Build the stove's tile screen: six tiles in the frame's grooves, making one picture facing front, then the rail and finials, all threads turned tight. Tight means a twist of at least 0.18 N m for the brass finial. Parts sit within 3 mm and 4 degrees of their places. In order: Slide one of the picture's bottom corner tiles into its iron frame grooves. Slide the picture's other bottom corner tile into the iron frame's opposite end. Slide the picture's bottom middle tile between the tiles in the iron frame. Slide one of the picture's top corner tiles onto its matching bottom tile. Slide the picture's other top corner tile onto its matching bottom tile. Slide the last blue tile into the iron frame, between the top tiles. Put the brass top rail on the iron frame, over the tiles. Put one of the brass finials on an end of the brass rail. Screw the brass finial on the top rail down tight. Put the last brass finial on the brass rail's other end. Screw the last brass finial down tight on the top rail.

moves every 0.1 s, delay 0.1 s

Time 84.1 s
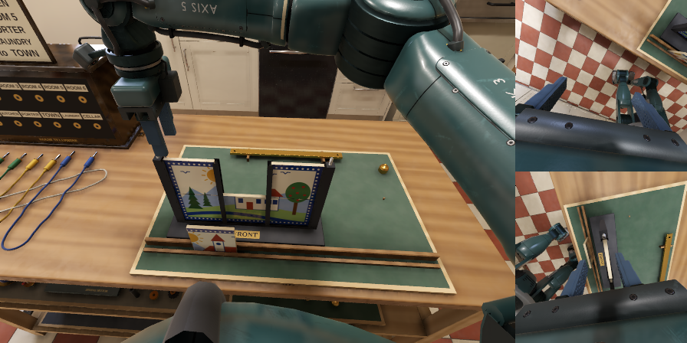C545 R460570337500600500501500600047e531520316 L395555281500600499598500520110e376501208 E489545

B497480569
B498479570
B498480567
B498483558
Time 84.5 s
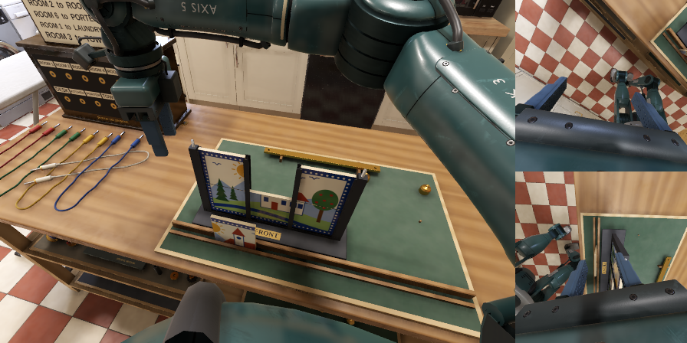C545 R460570337500600500501500600047e532520315 L395555281501600499598500520110e375501212 E489545

B498487546
B498491531
B499496515
hold
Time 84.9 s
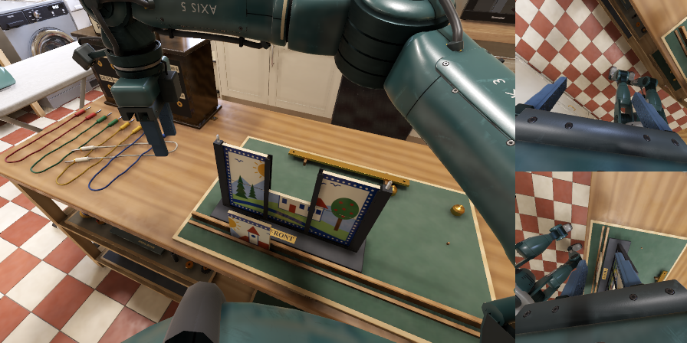C545 R460570337500600500501500600047e531520316 L395555281500600500598500519110e376501209 E489545

hold
hold
hold
R509505497500502500488
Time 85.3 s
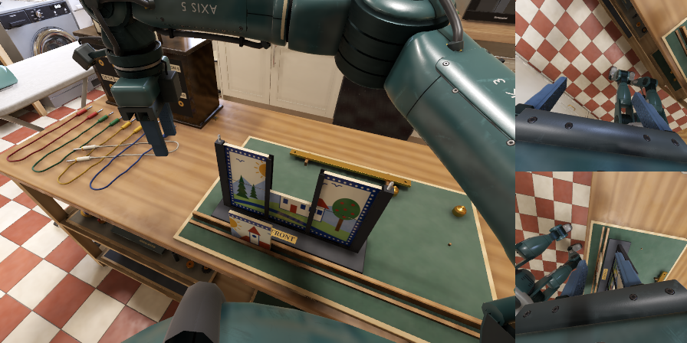C545 R460570337500600500501500600047e531520316 L395555281500600499598500520110e376501208 E489545

R518512495500504500500
R530520493500507500500
R538525490500509500500
R542528488500512500500
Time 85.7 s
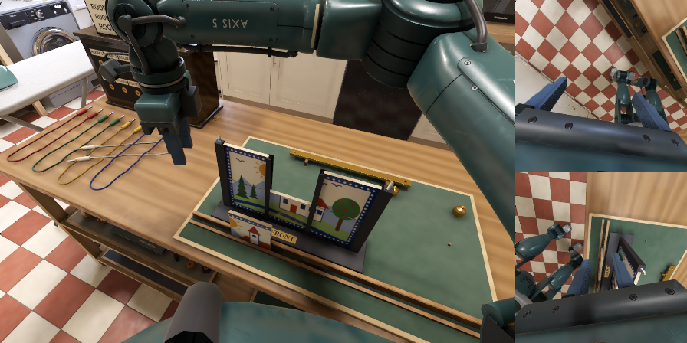C545 R469576334500600500509500600035e539521319 L395555281500600499598500520110e376501208 E489545

R543529488500514500500
R541532489499514500500
R537536490499513500500
R528539492500511500500
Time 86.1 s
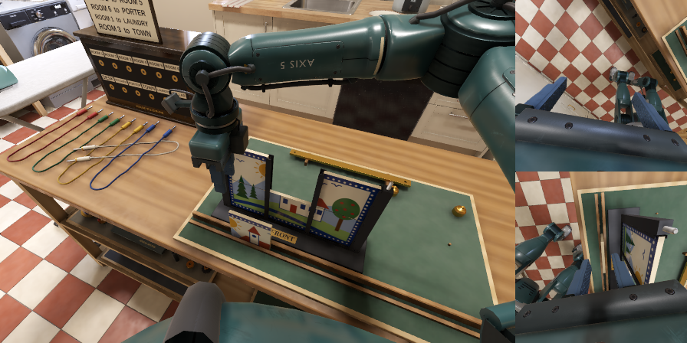C545 R484587330500600500526500597035e558526321 L395555281500600499598500520110e376501209 E489545

R519540494500509500500
R510535497500507499500
R504527499500504499500
R501515500
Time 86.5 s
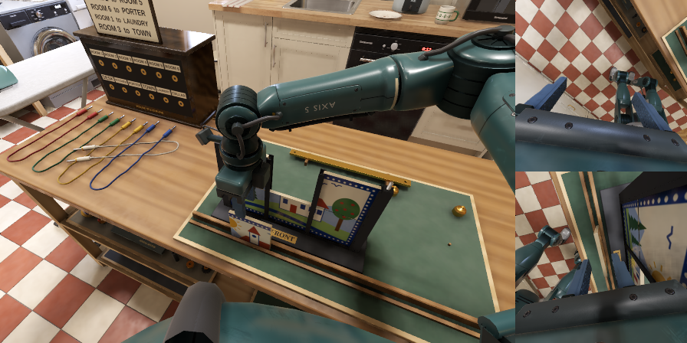C545 R494605327500600500540500592035e566533321 L395555281500600499598500520110e376501208 E489545

hold
R500500500
hold
R499502500
R499511500
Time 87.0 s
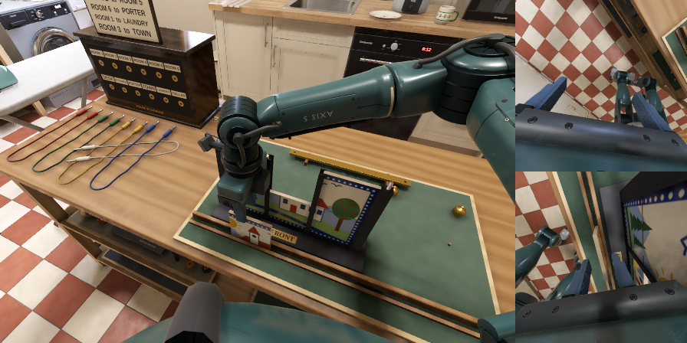C545 R494608327500600500540500592035e566535321 L395555281500600499598500520110e376501208 E489545

R500521500
R500523499500501501500
R499518499e497508501
R499510500500500500500e497501500
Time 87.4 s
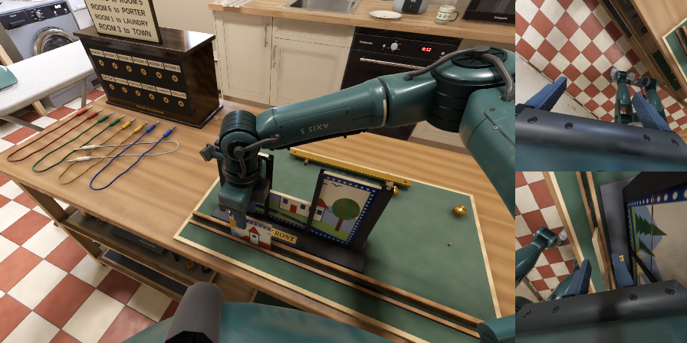C545 R494614327500600500540500592035e565539322 L395555281500600499598500520110e376501208 E489545

hold
R500500500
hold
R500500500500500500465
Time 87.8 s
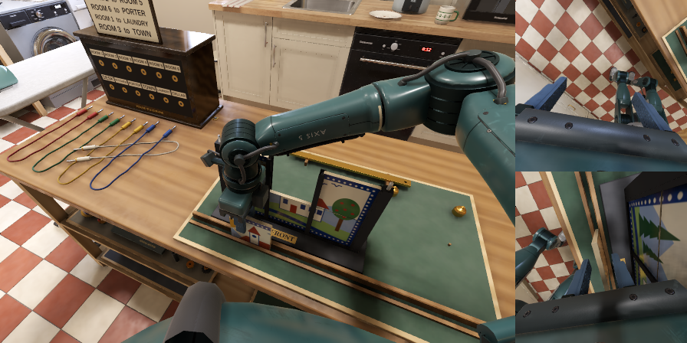C545 R493617327500600500540500591035e564539322 L395555281500600499598500520110e376501209 E489545

R500500500
hold
hold
hold
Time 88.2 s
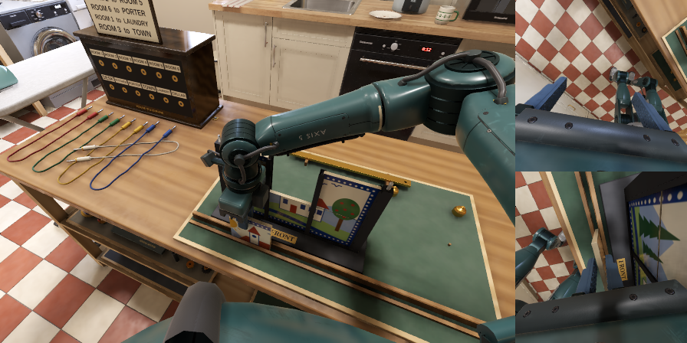C545 R493617327500600500540500591012e564539322 L395555281500600499598500520110e376501209 E489545

hold
R500499500
R500490500
R500478500
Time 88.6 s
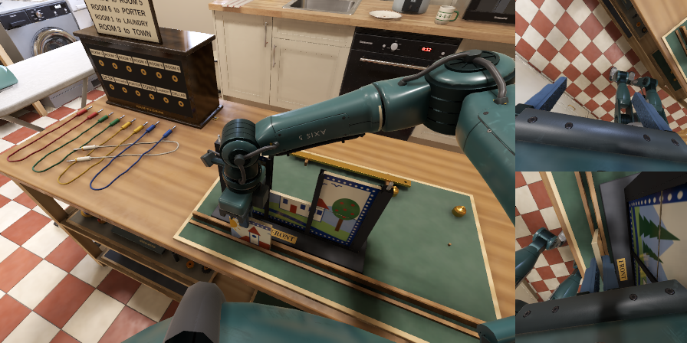C545 R493617327500600500540500591008e564539322 L395555281500600499598500520110e376501208 E489545

R500466500
R501457501
R501451501
R501448500
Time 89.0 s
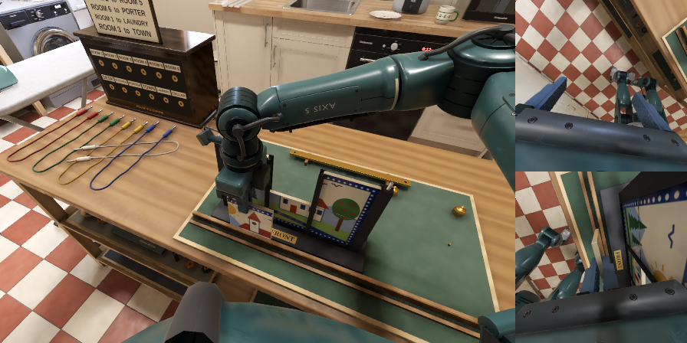C545 R494602327500600500540500591007e566533321 L395555281500600499598500520110e376501208 E489545

R501446500
R502444501
R503444502
R504446503e502474492
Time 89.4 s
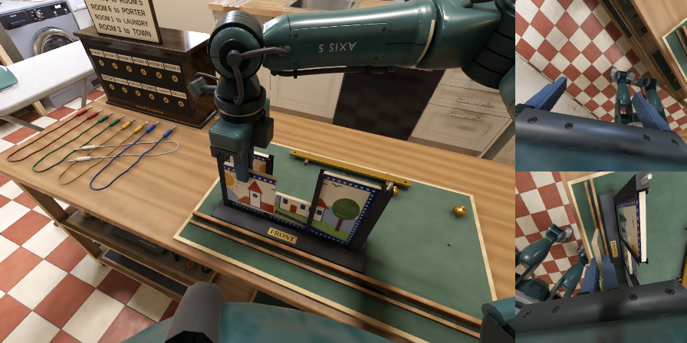C545 R494578327500600500540500591007e568522319 L395555281500600499598500520110e376501208 E489545

R509447505e505473490
R515450507e510479490
R526462512e519488491
R536475517
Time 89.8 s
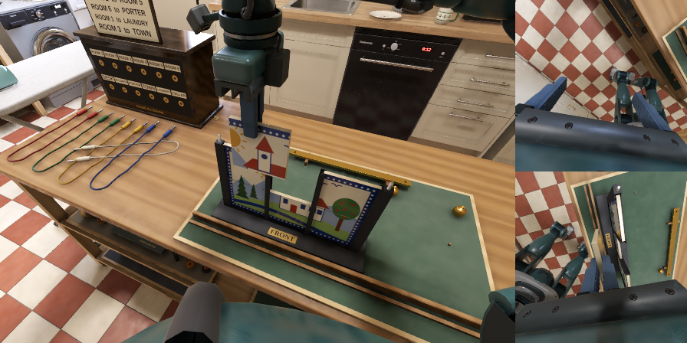C545 R499556329499600500540500592007e571512315 L395555281500600499598500520110e376501209 E489545

R539493518
R535506516
R522514510
R509516504
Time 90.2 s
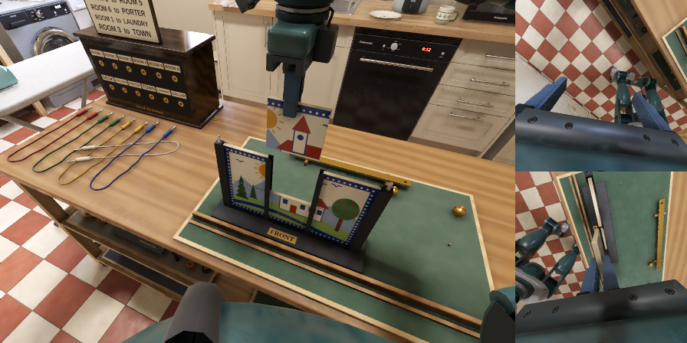C545 R515555336499600500540500591007e583513312 L395555281500600499598500520110e376501208 E489545

R502511501
hold
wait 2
R500501500
R500503499
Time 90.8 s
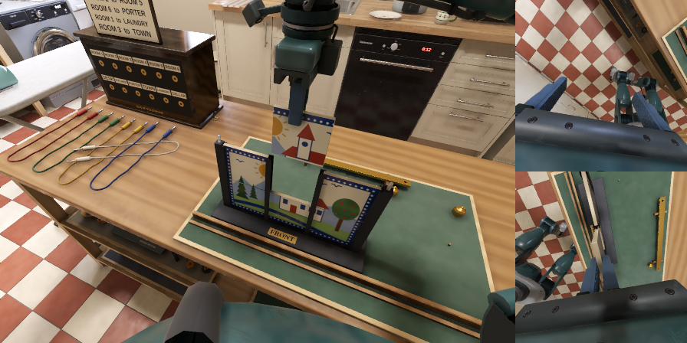C545 R516559337500600500540500591007e585516312 L395555281500600499598500520110e376501208 E489545

R500505499
R500505499
R500505500
R500505500
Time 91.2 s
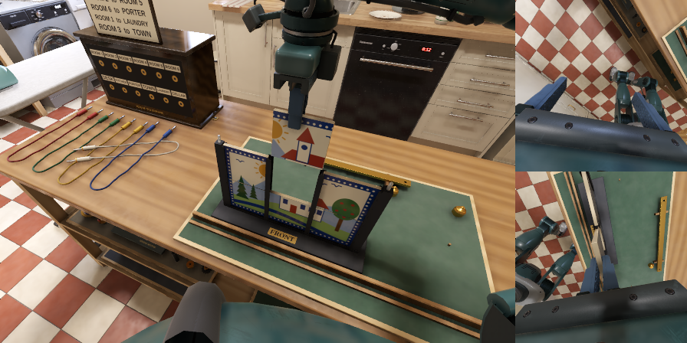C545 R516560336500600500540500591007e585516312 L395555281500600499598500520110e376501208 E489545

R500506500
R500506500
R500505500
R500504500
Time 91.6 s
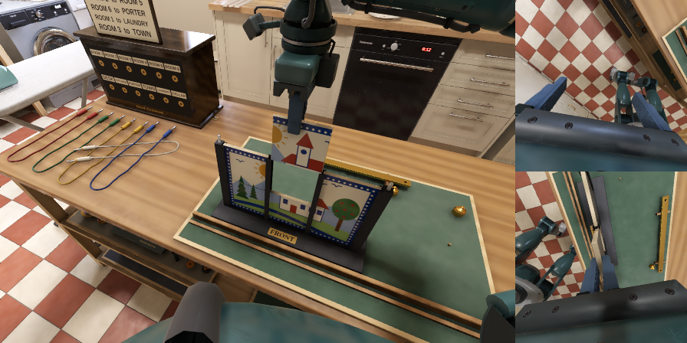C545 R516563337500600500540500591007e586518312 L395555281500600499598500520110e376501208 E489545

hold
R500501500
hold
hold
R500511499
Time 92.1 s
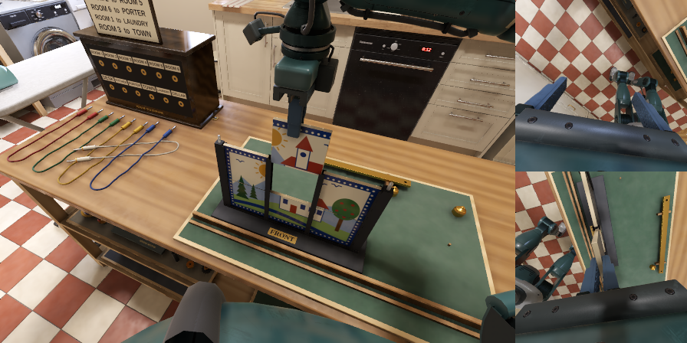C545 R516564337500600500540500591007e586518312 L395555281500600499598500520110e376501208 E489545

R500524499
R500537500
R500542500e501515503
R500535500
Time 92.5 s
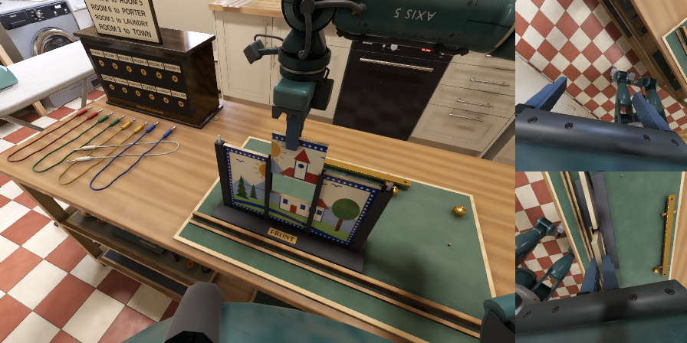C545 R516574336500600500540500591007e586522313 L395555281500600499598500520110e376501208 E489545

R500524500
R500516500
R500512500
R500506499
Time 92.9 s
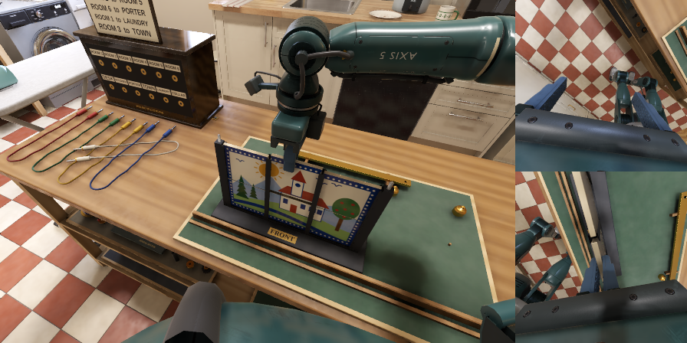C545 R516585337500600500540500591007e587527314 L395555281500600499598500520110e376501208 E489545

hold
hold
hold
R500502500499500500540
R500501500
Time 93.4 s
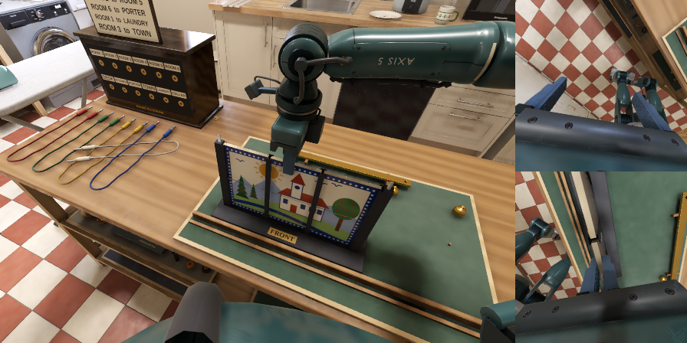C545 R516587337500600501540499591007e587527314 L395555281500600499598500520110e376501209 E489545

R501500500
R500496500
R500489500
R501481500
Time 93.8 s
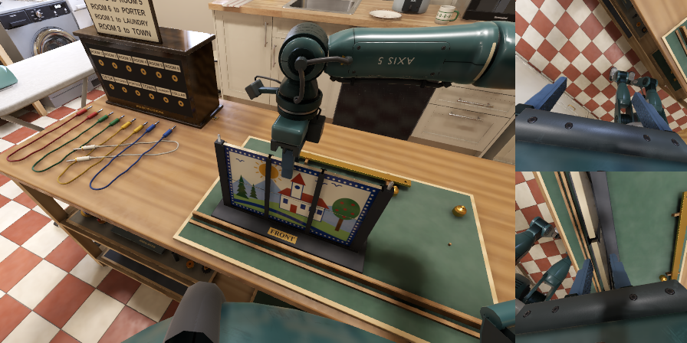C545 R516586337500600500540500591034e587527314 L395555281500600499598500520110e376501208 E489545

R504472503
R509468509
R520484520
R531503530
